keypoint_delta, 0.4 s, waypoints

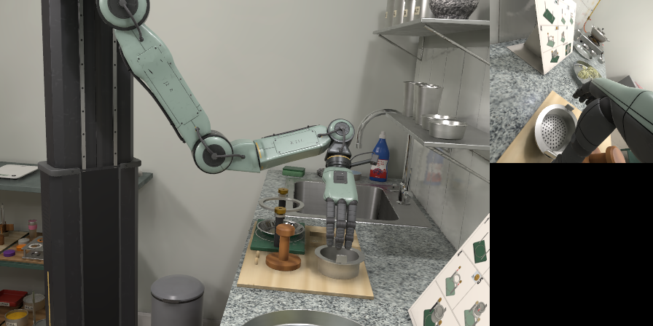R 267 444 1228, 0 100 0, -11 0 -99, 115, tips 20 -22 142, 27 132 145, 5 133 145, -16 134 141. Base. Camera 1466, 1 22 98, 100 -5 0

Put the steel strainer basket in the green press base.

R501535499501499500498499500t500501501i500502500m500502500r500500500 B500500500
